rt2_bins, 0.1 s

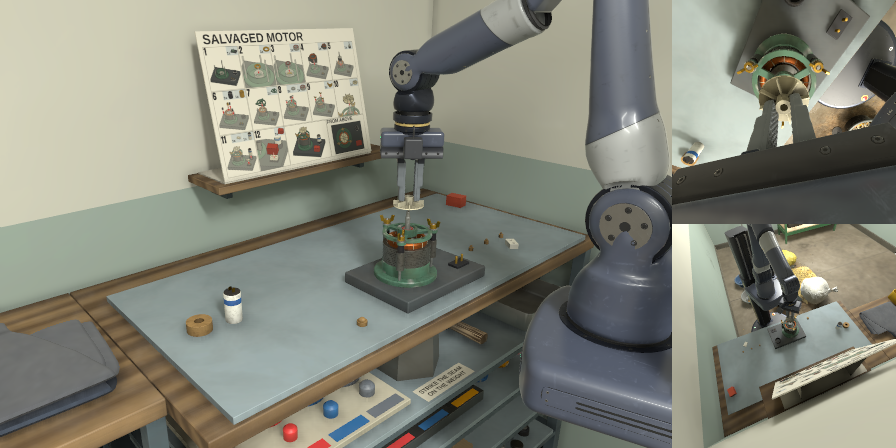R 439 -81 201, 0 0 -100, -88 -47 0, 17. Base. Camera 60 850 514, 47 -81 -35, -87 -50 0

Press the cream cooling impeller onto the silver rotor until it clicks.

0 128 128 125 128 128 128 255 128 128 128
